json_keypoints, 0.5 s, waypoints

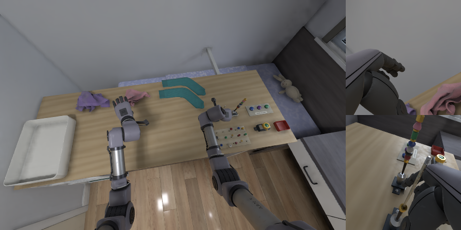R 561 -367 892, 34 2 -94, -5 -100 -4, 70, tips 15 -12 123, 26 104 125, 5 43 74, -11 40 66, -27 38 59. L 607 209 1017, 52 24 -82, -80 -21 -57, 96, tips 15 12 123, 26 -105 124, 5 -106 125, -16 -106 122, -40 -102 103. Base. Camera 221 -7 1673, 43 -5 -90, -12 -99 0
{"right": {"points": [519.7, -369.4, 1005.1, 562.9, -321.5, 894.2, 558.3, -411.8, 890.3], "thumb": [15.1, -11.6, 123.1], "index": [25.8, 104.5, 124.8], "middle": [5.0, 43.3, 74.2], "ring": [-11.3, 39.9, 66.4], "little": [-27.1, 37.6, 59.3]}, "left": {"points": [544.3, 180.6, 1115.9, 560.5, 196.9, 984.6, 652.8, 221.7, 1050.3], "thumb": [15.0, 12.0, 123.1], "index": [25.9, -105.4, 124.4], "middle": [5.0, -106.2, 125.3], "ring": [-16.1, -106.3, 121.7], "little": [-39.7, -102.0, 103.2]}, "base": [0.0, 0.0, 0.000]}

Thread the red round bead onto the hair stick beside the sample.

{"right": {"points": [465.8, -378.7, 1000.3, 515.4, -355.4, 889.6, 502.0, -412.2, 887.0], "thumb": [15.3, 12.0, 124.3], "index": [23.8, 83.8, 126.0], "middle": [5.0, 43.4, 73.8], "ring": [-11.5, 40.4, 65.8], "little": [-27.4, 38.0, 59.2]}, "left": {"points": [544.2, 180.6, 1115.8, 560.4, 196.9, 984.5, 652.7, 221.7, 1050.2]}, "base": [0.0, -0.2, 0.000]}
